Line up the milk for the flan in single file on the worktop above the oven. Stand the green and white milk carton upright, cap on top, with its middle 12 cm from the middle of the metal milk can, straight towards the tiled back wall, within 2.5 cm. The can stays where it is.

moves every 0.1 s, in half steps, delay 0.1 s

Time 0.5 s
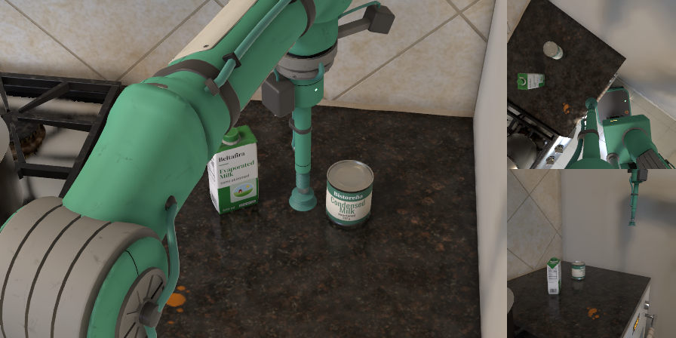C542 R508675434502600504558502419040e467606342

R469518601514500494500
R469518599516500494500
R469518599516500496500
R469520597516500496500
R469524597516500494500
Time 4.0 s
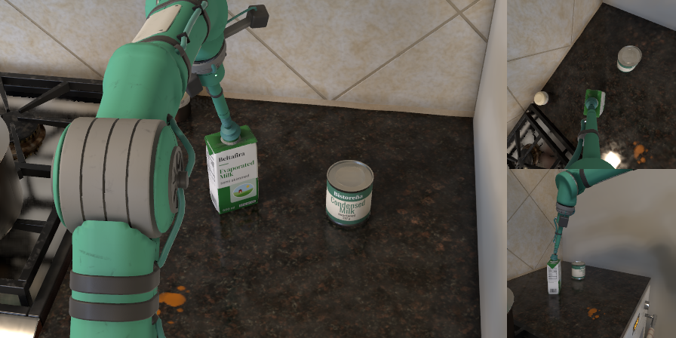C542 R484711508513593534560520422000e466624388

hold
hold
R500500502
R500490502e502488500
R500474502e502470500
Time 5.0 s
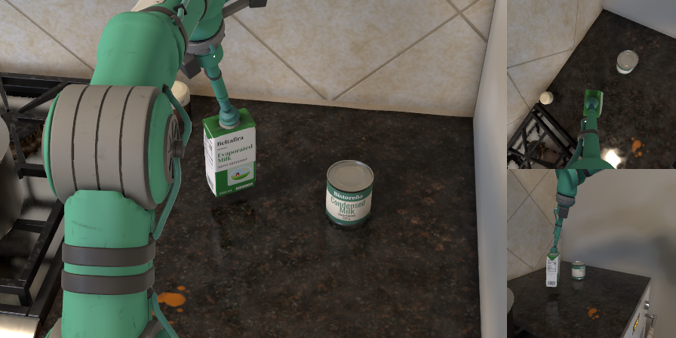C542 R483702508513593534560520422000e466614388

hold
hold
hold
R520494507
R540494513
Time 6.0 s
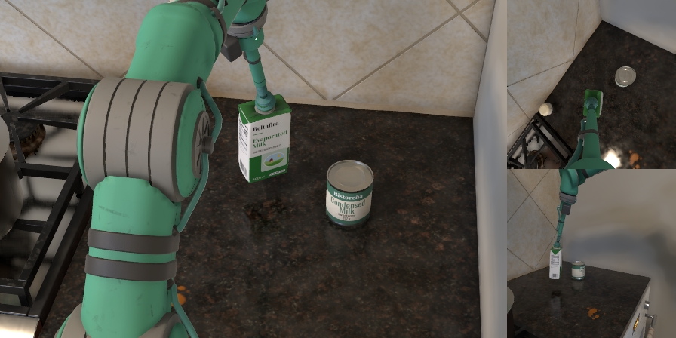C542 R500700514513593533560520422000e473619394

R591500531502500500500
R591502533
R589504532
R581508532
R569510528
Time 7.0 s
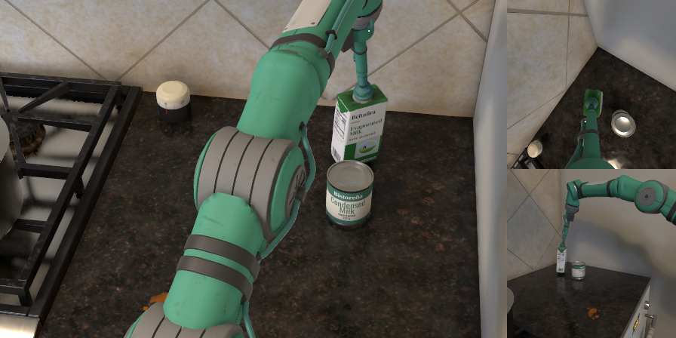C542 R538709529512593534560520422000e494650414

R500512500500500500530
hold
hold
hold
hold
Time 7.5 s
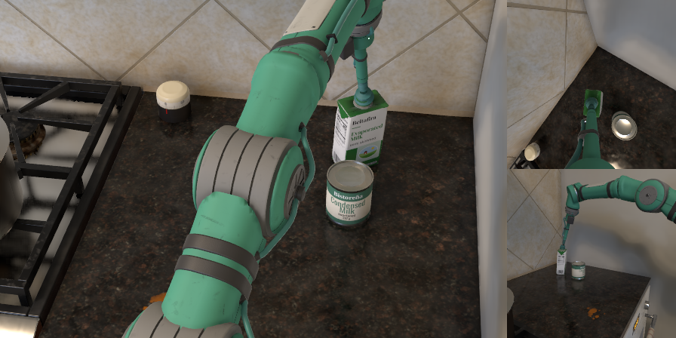C542 R538711529513593534560520422000e494650414

hold
hold
hold
hold
hold
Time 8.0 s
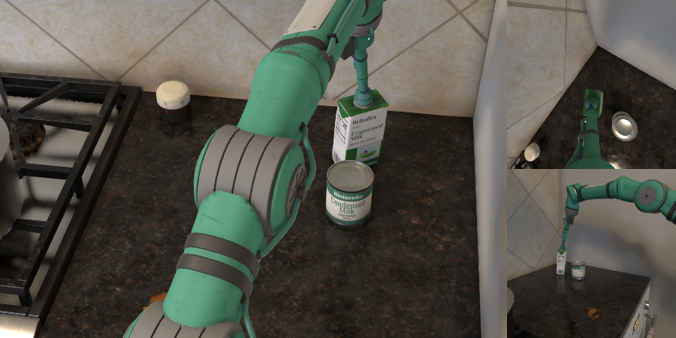C542 R538712529513593534560520422040e494650414

hold
hold
R500500496
hold
hold
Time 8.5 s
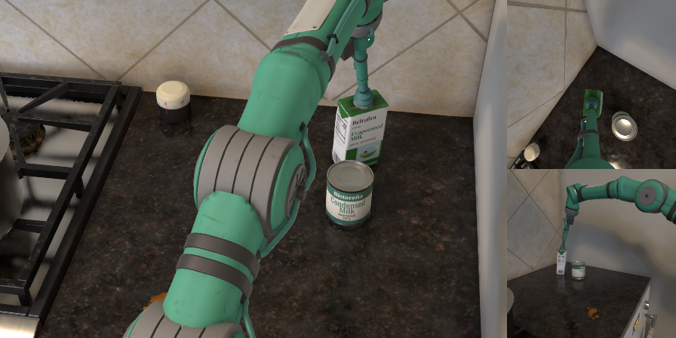C542 R538712529513593534560520422040e494650414

R496486490
R493470480
R489450470
R485436462
R483430456
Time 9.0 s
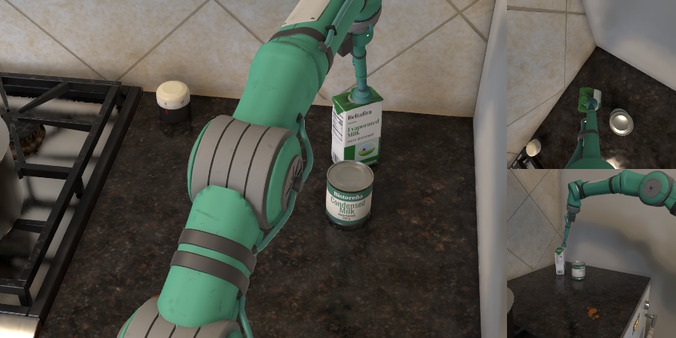C542 R537707526513593534560520422040e493642410

R481428453
R485438462
R489454472
R494476484
R498490492
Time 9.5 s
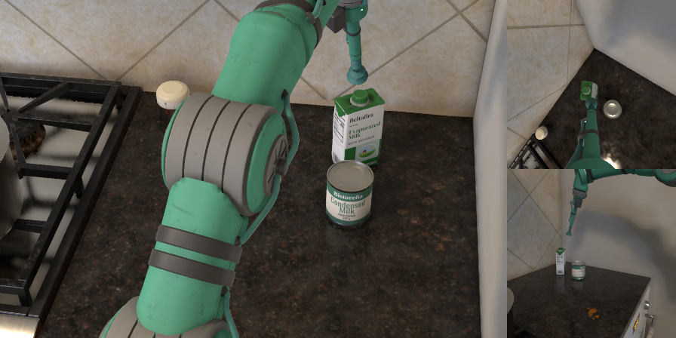C542 R533691516513593534560520422040e489628400

hold
hold
hold
hold
hold
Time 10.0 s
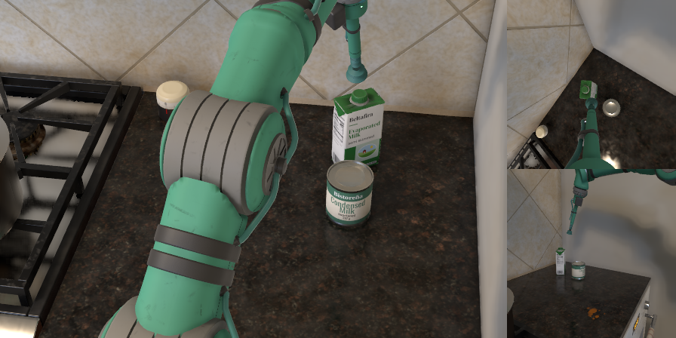C542 R533690515513593534560520422040e489628400

hold
hold
hold
hold
hold
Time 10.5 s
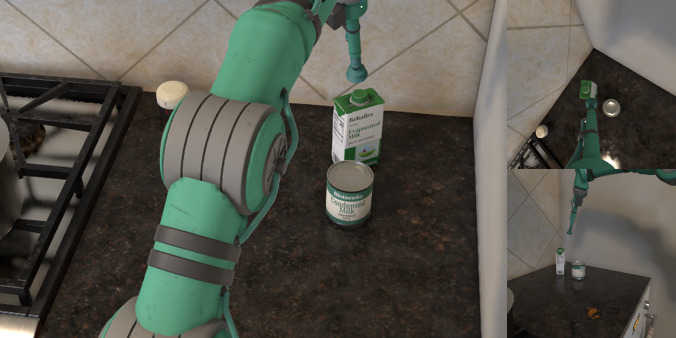C542 R533690515513593534560520422040e489628400

hold
hold
hold
hold
hold
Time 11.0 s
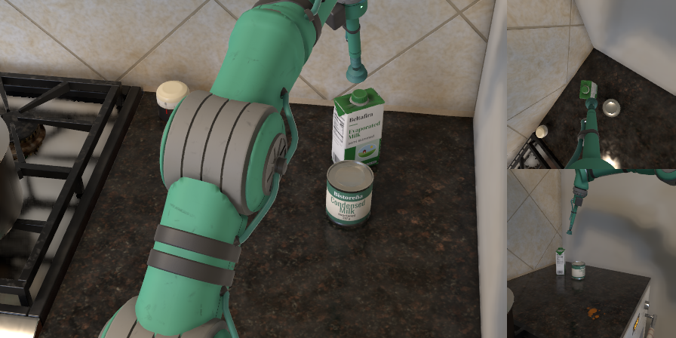C542 R533690515513593534560520422040e489628400

hold
hold
hold
hold
hold
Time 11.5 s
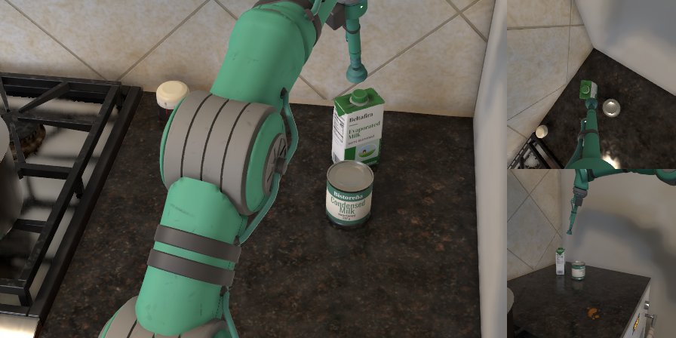C542 R533690515513593534560520422040e489628400

done
